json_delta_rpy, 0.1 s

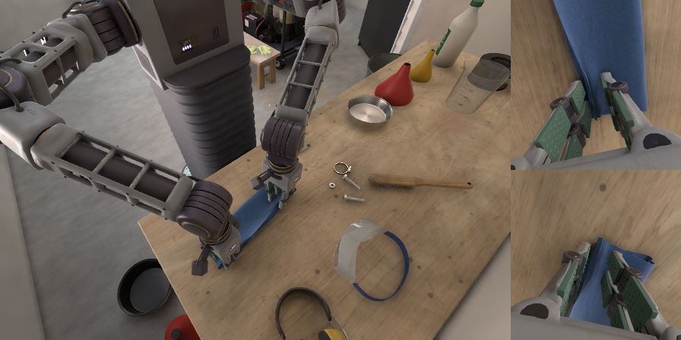R 646 -306 31, 0 1 -100, -98 -20 0, 27. L 608 -98 30, 0 0 -100, -98 -20 0, 24. Camera 861 -346 626, -49 34 -80, 62 78 -5

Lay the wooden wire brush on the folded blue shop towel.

{"right": {"position": {"x": 5.6, "y": 0.8, "z": -0.1}, "rotation": {"roll": 0.1, "pitch": 0.1, "yaw": 0.0}, "grip": 0.27}, "left": {"position": {"x": 5.7, "y": 1.0, "z": -0.2}, "rotation": {"roll": -0.4, "pitch": -0.4, "yaw": 0.0}, "grip": 0.27}}
